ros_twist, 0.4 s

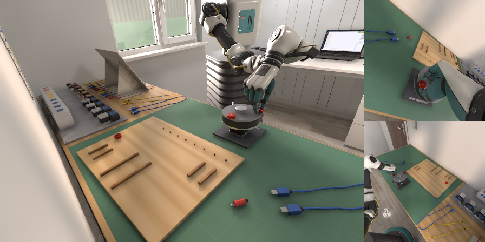R 595 -207 105, 0 0 -100, 39 -92 0, 8, tips 12 31 124, 18 64 125, 6 44 69, -10 40 61, -21 40 55. Base. Camera 1103 -545 387, -87 13 -48, 19 98 -9

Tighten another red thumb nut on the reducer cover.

twist: {linear: {x: 0.001, y: 0.000, z: -0.001}, angular: {x: 0.00, y: 0.00, z: -0.52}}
gripper: {position: 0.000}
thumb: {thumb_x: 0.006, thumb_y: 0.002, thumb_z: -0.001}
index: {index_x: 0.000, index_y: 0.000, index_z: 0.000}
middle: {middle_x: 0.000, middle_y: 0.000, middle_z: -0.010}
ring: {ring_x: 0.000, ring_y: 0.001, ring_z: -0.007}
little: {little_x: -0.001, little_y: 0.002, little_z: -0.006}
cmd_vel: {linear: {x: 0.000, y: 0.000}, angular: {z: 0.000}}
